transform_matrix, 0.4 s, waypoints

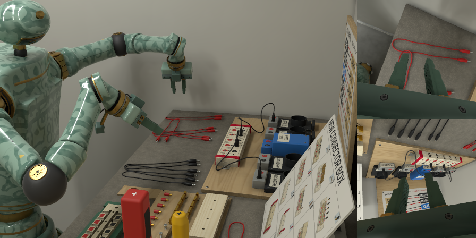R 518 -99 175, 66 39 -65, -51 86 0, 28. L 529 413 135, 0 42 -91, 100 -1 0, 28. Base. Camera 720 -1242 625, -11 93 -34, 99 11 -3
right matrix: -0.558 -0.507 0.657 0.518 -0.328 0.862 0.386 -0.099 -0.762 0.000 -0.647 0.175; gripper: 0.028
left matrix: 0.009 1.000 -0.001 0.529 0.907 -0.008 0.421 0.413 0.421 -0.005 -0.907 0.135; gripper: 0.028
base: 0.000 0.000 0.000

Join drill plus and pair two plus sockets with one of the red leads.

right matrix: -0.558 -0.507 0.657 0.518 -0.328 0.862 0.386 -0.101 -0.762 0.000 -0.647 0.175
left matrix: 0.008 1.000 -0.004 0.527 0.907 -0.005 0.422 0.411 0.421 -0.007 -0.907 0.045
